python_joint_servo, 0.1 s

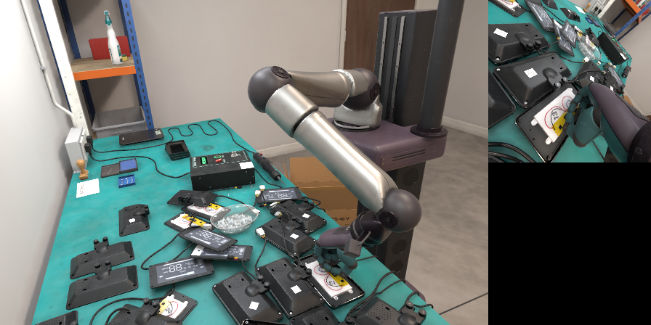R joints -20 80 59 98 97 -95 -1, 328 297 9, 0 0 -100, 40 -92 0, 0, tips 18 38 105, 19 53 106, 6 43 72, -10 40 64, -21 39 58. Torso joints 671. Camera 674 771 554, -29 -86 -41, -94 34 -7
arm.servo_j([-0.351, 1.388, 1.036, 1.707, 1.690, -1.666, -0.012])
arm.gripper.move(0.000)
arm.move_thumb(0.018, 0.038, 0.105)
arm.move_index(0.019, 0.053, 0.106)
arm.move_middle(0.006, 0.043, 0.072)
arm.move_ring(-0.010, 0.040, 0.064)
arm.move_little(-0.021, 0.039, 0.058)
torso.move(0.671)

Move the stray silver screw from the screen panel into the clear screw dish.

arm.servo_j([-0.350, 1.388, 1.036, 1.706, 1.692, -1.665, -0.015])
arm.move_thumb(0.018, 0.041, 0.104)
arm.move_index(0.019, 0.052, 0.106)
arm.move_middle(0.006, 0.043, 0.069)
arm.move_ring(-0.010, 0.040, 0.061)
arm.move_little(-0.021, 0.039, 0.056)
